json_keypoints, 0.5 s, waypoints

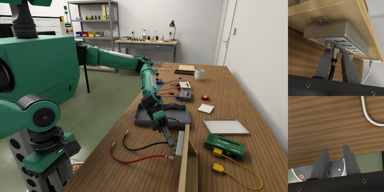R 406 -299 126, 9 0 -100, -5 -100 0, 26. L 653 -17 83, 57 -67 -48, 0 -58 81, 20. Base. Camera 694 -524 511, -26 87 -41, 96 29 0
{"right": {"points": [394.9, -298.9, 245.7, 407.0, -275.9, 126.3, 404.8, -322.0, 126.1]}, "left": {"points": [584.5, 62.7, 140.1, 653.5, -28.9, 99.4, 653.4, -5.4, 66.4]}, "base": [0.0, 0.0, 0.000]}

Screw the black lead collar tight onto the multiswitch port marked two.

{"right": {"points": [394.9, -298.5, 245.3, 406.9, -275.7, 125.8, 404.8, -321.9, 125.8]}, "left": {"points": [587.7, 82.0, 99.8, 656.2, -17.8, 96.9, 656.4, -11.5, 65.0]}, "base": [0.1, 0.0, 0.000]}
